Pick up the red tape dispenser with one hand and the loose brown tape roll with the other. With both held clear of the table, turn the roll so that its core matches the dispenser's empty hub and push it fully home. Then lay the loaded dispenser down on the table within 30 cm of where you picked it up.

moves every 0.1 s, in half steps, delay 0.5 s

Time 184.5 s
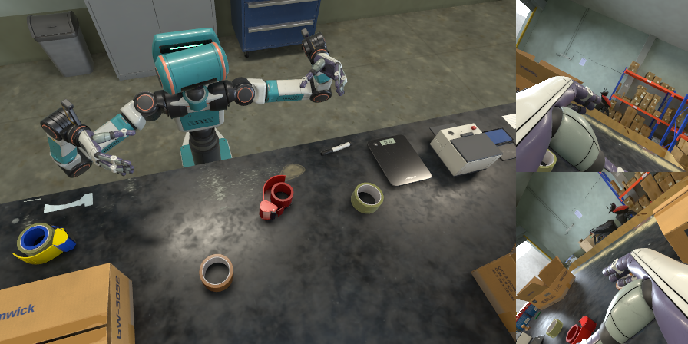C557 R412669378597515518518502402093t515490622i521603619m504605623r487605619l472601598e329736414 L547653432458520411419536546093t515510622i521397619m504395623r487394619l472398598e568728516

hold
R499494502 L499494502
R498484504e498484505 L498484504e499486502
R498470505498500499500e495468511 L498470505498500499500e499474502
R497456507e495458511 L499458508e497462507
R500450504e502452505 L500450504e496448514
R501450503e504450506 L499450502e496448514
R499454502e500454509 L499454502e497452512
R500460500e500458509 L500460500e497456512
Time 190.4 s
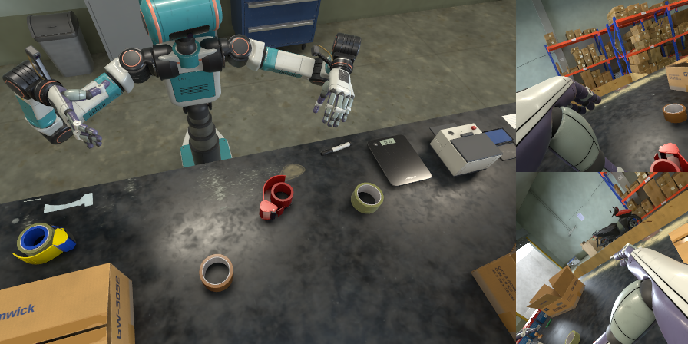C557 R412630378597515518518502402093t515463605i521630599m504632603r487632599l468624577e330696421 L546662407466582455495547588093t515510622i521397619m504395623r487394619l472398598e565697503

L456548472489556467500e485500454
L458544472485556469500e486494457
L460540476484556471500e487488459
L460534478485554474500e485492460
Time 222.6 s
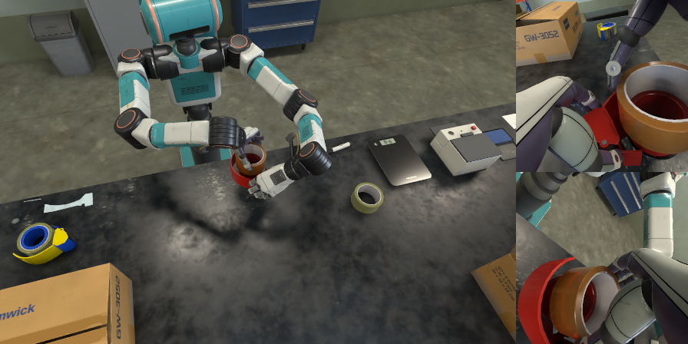C557 R495695395540591487504513599092t515495623i521603618m504601623r488597619l472596601e409675403 L504708379473588539582500558050t515486623i521421623m504421623r487426619l472425608e538692449

hold
R499502502
R499506502
R497514501
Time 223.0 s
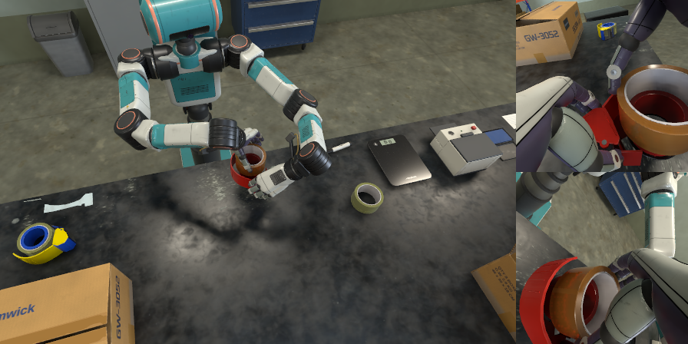C557 R496696395540591487504513599092t515495623i521603618m504601623r488597619l472596601e409676403 L504708379473588539582500558050t515486623i521421623m504421623r487426619l472425608e538692449

R497518501
R499522502
R499524502501500498500
R499522502
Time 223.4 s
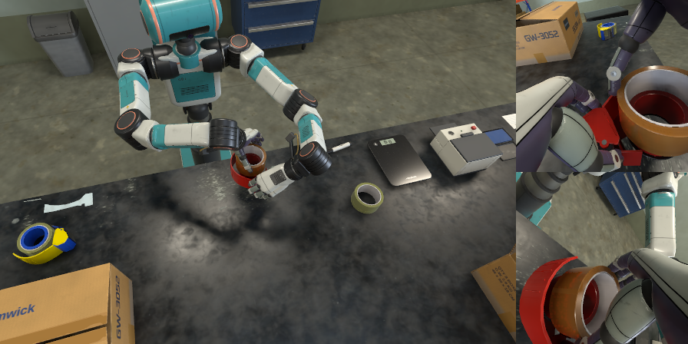C557 R496697395540591487504513599092t515495623i521603618m505601623r488597619l472596601e409676403 L504708379473588539582500558050t515486623i521421623m504421623r487426619l472425608e538692449

R497518501
R498514499498500499500
R500508500e494500499
R499504502e498498499
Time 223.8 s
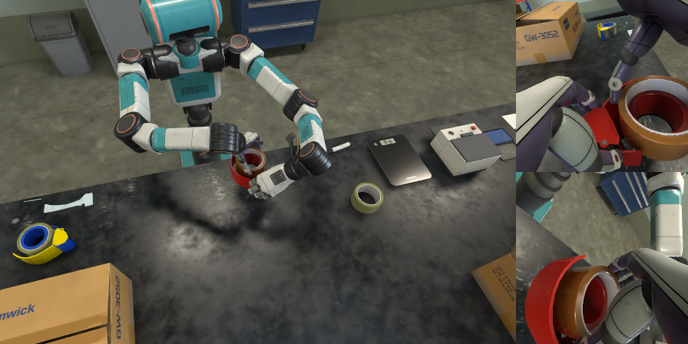C557 R496701395540591487504513599092t515495623i521603618m505601623r488597619l472596601e408679402 L504708379473588539582500558050t515486623i521421623m504421623r487426619l472425608e538692449

R499502502e498498499
Lt504461486i499523496m500516496r502505499
hold
hold
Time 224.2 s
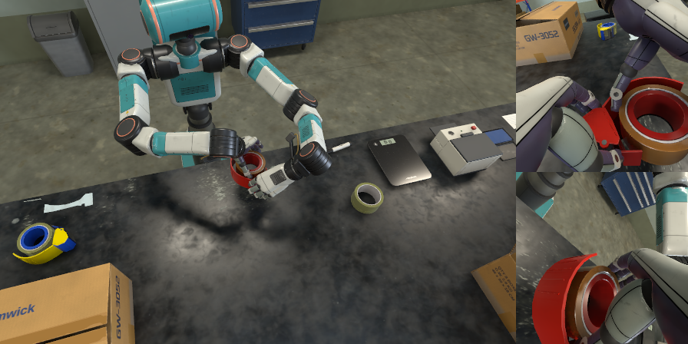C557 R495706395541590486504513599092t515495623i521603618m505601623r488597619l472596601e407682402 L504708379473588539582500558050t515486623i521421623m504421623r487426619l472425608e538692449

hold
Rt500531500i498489503m501483501
R500498504t500510501i499496501m500494501
Rt500499500i500500499m500501500
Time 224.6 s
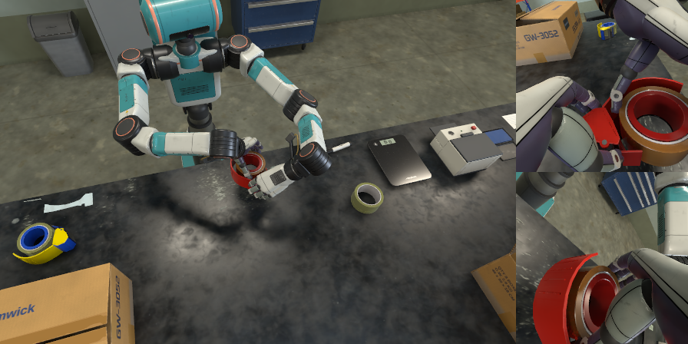C557 R495706395541590486504513599092t515495623i521603618m505601623r488597619l472596601e406682402 L504708379473588539582500558050t515486623i520421623m504421623r488426619l472425608e538692449

R500498504i500500499r500501500l500501500
R500498504i500501500m500501500r500502500
Rt500501501i500502500m500501500l500502499
R499494502t500499500i500503499m500503500r500503500l500502499
R499488502l500502499
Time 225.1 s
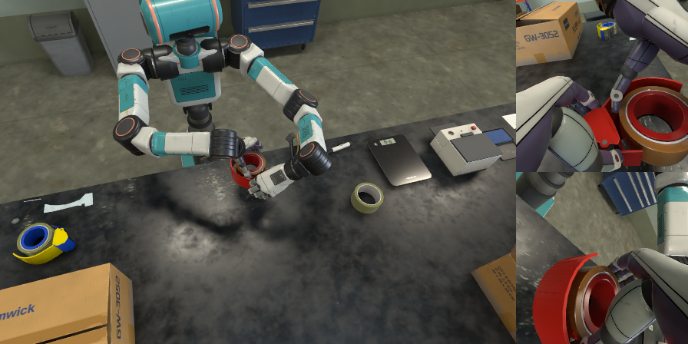C557 R495706396541590486504513599093t515494622i521604618m504601623r488597619l472596601e406682402 L504708379473588539582500558050t516486623i520421623m504421623r488426619l472425608e538692449

R498478504i500501499 L500498500502498501500
R498472505497498501500t499501500i500499500 L502498501504498502500
R496472509488496501500t499499499m500501500r500501500l500501499 L501498503505496502500
R496476514481496503500t500498499i500501500m500503499r500505500l500504498 L503496503507494503500
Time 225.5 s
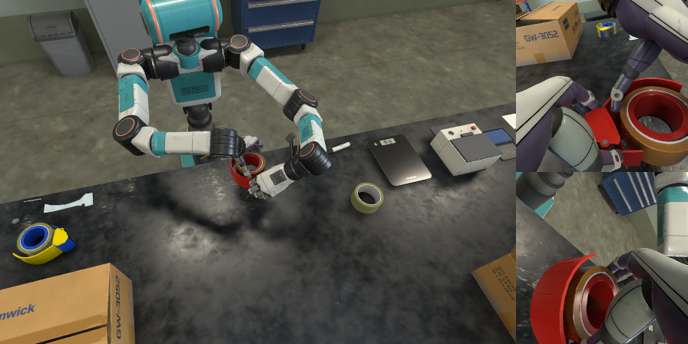C557 R495706396541590486504513599093t515491622i521605618m504602623r488599619l472597601e406682402 L504708379473588538582500558050t516486623i520421623m504421623r488426619l472425608e538692449

R493484516473496501500t500497499r500506499l500504497 L505496502509492504500
R492494518469494501500i500500501r500505499l500504497 L505498502511492505500t502461485m500515496r500504500
R489496519467492501500 L505500502514490504500
R489494519468490499500 L507500503515490505500
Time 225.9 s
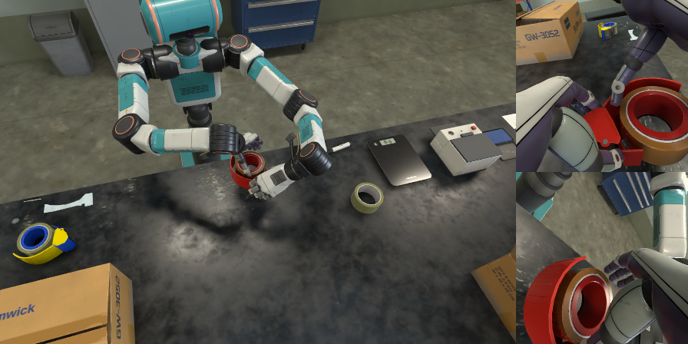C557 R495702396541590486504514599093t515491622i521606617m504605623r488601619l472598600e407680402 L504708379473588539581499558050t516486623i520421623m504421623r488427619l472425608e538692449

R488492517470488500500e480474500 L507498505517488505500r500503499
R489492515470488500500t501499500 L506498507517488505500
R487490514470488498500 L509500509516486507500
R487492514473488497500 L510502507516486507500r501505499
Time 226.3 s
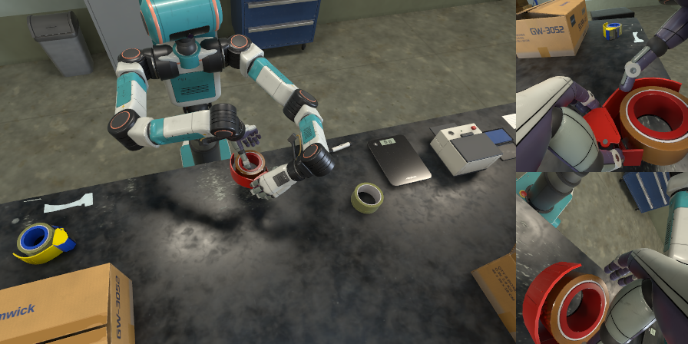C557 R494699399541586470500532595093t514489621i521607617m504608622r488607619l472603598e405675401 L505708380468584543578498563050t516486623i520421623m504421623r488427619l472425608e538692449

R488492508474486495500 L508500506519486506500
R489492504472486494500 L505498509519488506500t501462485r501504500
R491496500470488493500 L507500510517488505500
R492500499471488492500 L509500510517486505500
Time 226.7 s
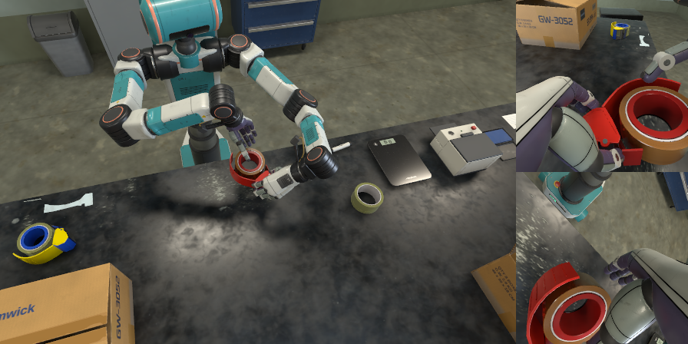C557 R492697402545575452492557582093t515488621i521606618m504608622r488608618l472604597e400669401 L506708381460576551572492569050t516486623i520421623m503421623r488426619l472425608e538693450

R492504499471488492500 L507500510516488507500
R492504499472488490500 L505500509515488506500
R494504499471490487500 L505500509514490504500
R491508500469492486500 L505498509514492504500e510500513
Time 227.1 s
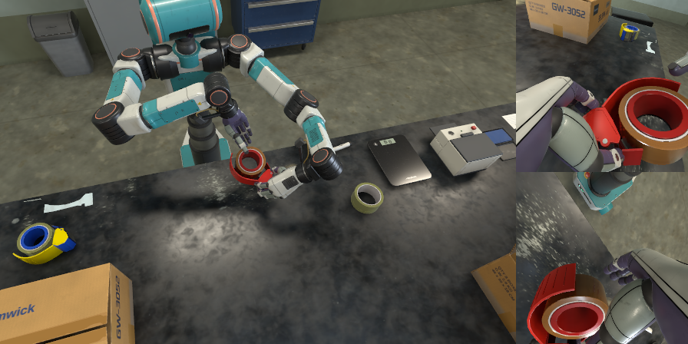C557 R490695403552564443487571569093t515488621i521606618m504608622r488608618l472604597e396668401 L507708382452568555565486574050t516486623i520421623m503421623r488426619l472425608e539694451

R493508501471492487500 L503498508511492505500t500462486m501516496r500504499
R493506501473494488500e478504499 L501498507507494503500
R495504502480496491500 L502498505505496502500
R496502505487498494500 L502498505504496502500
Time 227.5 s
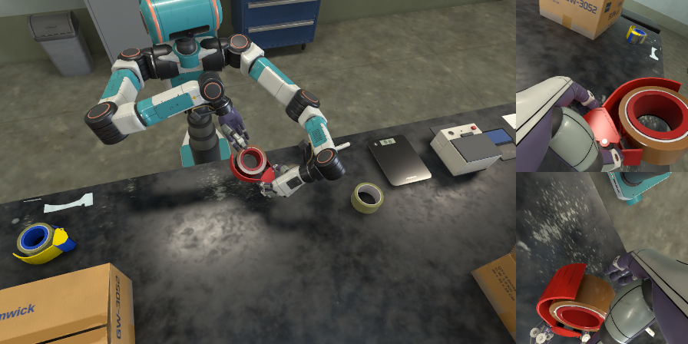C557 R488695402562546436487586550093t515488621i521606618m504608622r488608618l472604597e391668400 L509708384444559558559479578050t516485623i520420623m503420623r488426620l472425608e541695453

R499500502495498498500
R498500499498500499500
hold
hold
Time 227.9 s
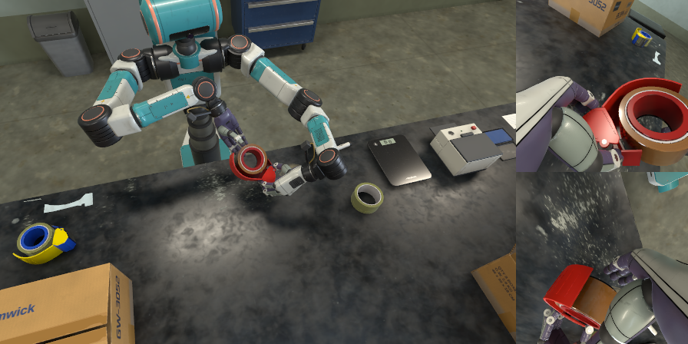C557 R487696402569524432494596529093t515488621i521606618m504608622r488608618l472604597e386670400 L509708386439553559555474580050t515486623i520421623m503420623r487426620l472425608e543696455

R503500499t500503501i500498501m500498501r500497501l500497502
R503502497t500506501i500495502m500494501r500494501l500495503
R506504496t500509501i500492503m500491501r500491501l500493504
R509506495t500511500i500491503m500489500r500490500l501492504
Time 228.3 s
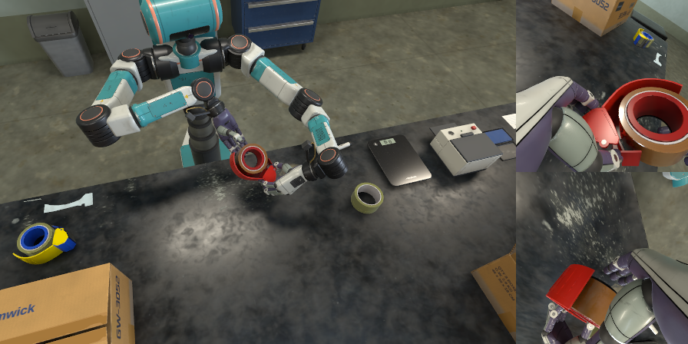C557 R487696402570518431497597523093t515488621i521606618m504608622r488608618l472604597e385670400 L510708386438552559553473580050t514486623i520421623m503420623r487426619l472425608e544696456

R507504494t500507500i500492502m500494500r500495500l500497502
R504502495t500504500m500495500r500495500l500497502
Rt500504500m500496500r500496500l500497501
Ri500498501
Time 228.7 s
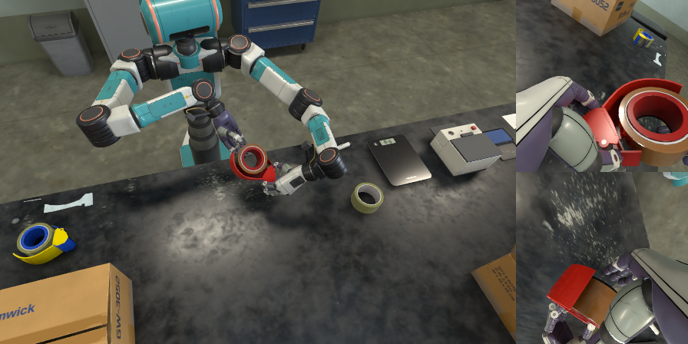C557 R487696402570518431497597523093t515490622i521604619m504606622r488605619l472601599e385670400 L510708386438552559554473580050t514486623i520421623m503420623r487426619l472425608e544696456

hold
hold
Rt499502500i500494501m500496500r500497500l500507497
R500498504498500499500t499504500i500496501m500495500r500495500
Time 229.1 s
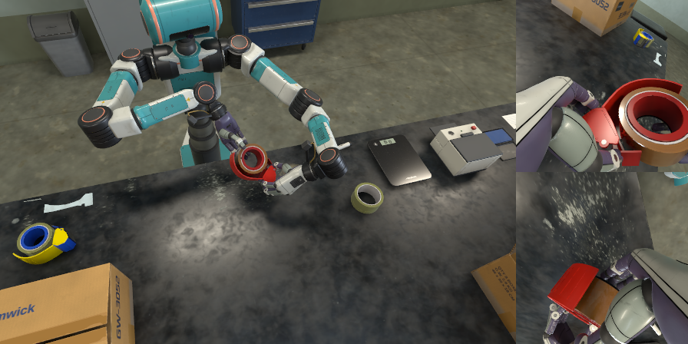C557 R489698400570519431497597523080t515500622i521594622m504596623r488596619l472595602e386671400 L510708386438552559554473580050t514486623i520421623m503420623r487426619l472425608e544697456

Ri500496500m500495500r500495500
Rt500503500i500495500m499495500r500495500l500499500
Rt500503500i500495500m499495500r500495500l500497502
Ri500493500m500495500r500495500l500498501
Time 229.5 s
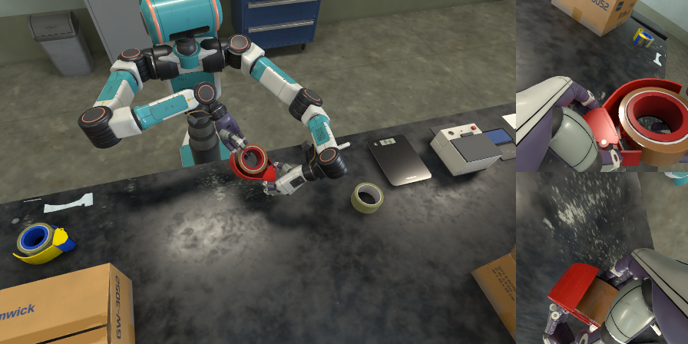C557 R489698400570518431497597523074t516503622i521592622m504593623r488593619l472592603e386671400 L510708386438552559554473580050t514486623i520421623m503420623r487426619l472425608e544697456

Rt500502500i500493500m500495500r500499500l500503499
Rt500502500i500494500m500495500r500501500l500501499
Rt500502500i500499500m500495500l500498501
Rt500503500i500501500m500495500l500498501
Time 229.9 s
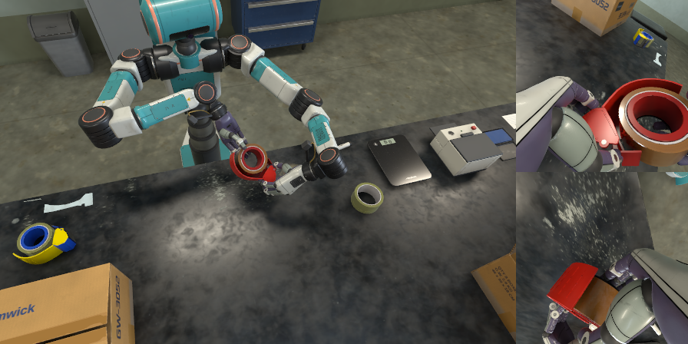C557 R489698401570518431497598522065t515507622i521587623m504587623r488587619l472598600e386671400 L510708386438552559554473580050t514486623i520421623m503420623r487426619l472425608e544697456

Rt500503500i500501500m500495500l500502499
Rt500503500m500495500l500502499
Rt500503500m500499500l500499501
Rt500503500m500501500l500497502
